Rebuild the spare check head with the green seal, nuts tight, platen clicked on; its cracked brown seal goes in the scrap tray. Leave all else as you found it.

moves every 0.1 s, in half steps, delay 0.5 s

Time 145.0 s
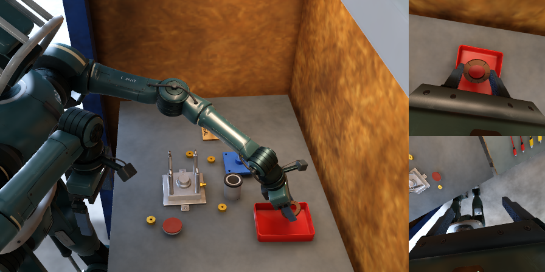C541 R449689408500600499483499402110e413646343 L566762469546589499498500400057e481693511

L500516500
L500506500
hold
hold
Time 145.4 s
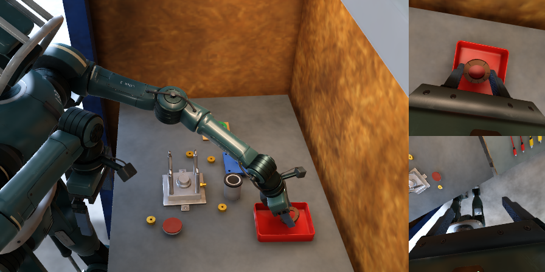C541 R449689408500600499483499402110e413646343 L566770469547588499498500400057e479698507

hold
hold
L500500498
hold
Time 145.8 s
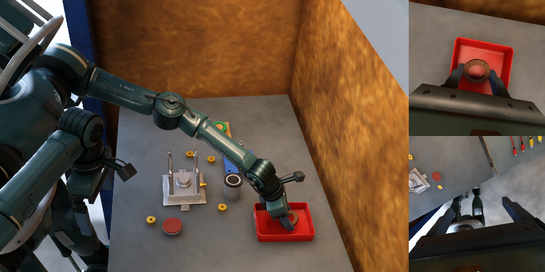C541 R449689408500600499483499402110e413646343 L566772469547588499498500400057e478700506

hold
hold
L500500500500500500511
hold
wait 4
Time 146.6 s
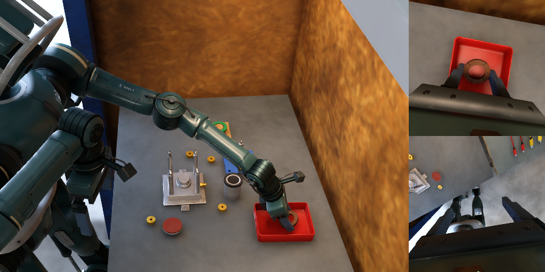C541 R449689408500600499483499402110e413646343 L566772469547588499498500400060e478700506

L499470502499500502510
L497438507499500504500
L491416523499498506500
L479414540500498510500
L471422560499498513500
